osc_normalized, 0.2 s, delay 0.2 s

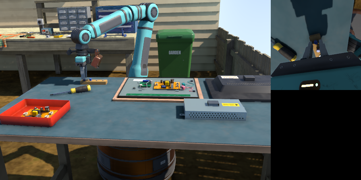R 358 -230 894, 0 -2 -100, -100 2 0, 22. Base. Camera 1706 240 1296, -93 -12 -33, -12 99 -4

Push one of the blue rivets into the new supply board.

[0.001, 0.001, -0.004, 0.000, 0.000, 0.000, 0.60, 0.000, 0.000, 0.000]
